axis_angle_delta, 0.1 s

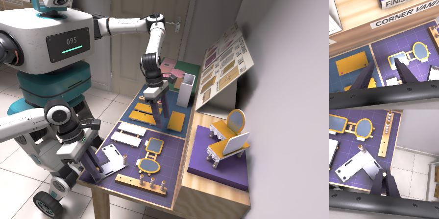R 444 -240 845, 38 10 -92, 25 -97 0, 11. L 546 64 914, 35 0 -94, -2 -100 -1, 67. Base. Camera 734 -554 1441, -24 77 -59, 91 40 15

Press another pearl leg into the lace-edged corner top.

right position: 0.0 0.0 -0.2; gripper: 0.0
left position: 0.0 0.0 0.0
base: 0.0 0.0 0.0
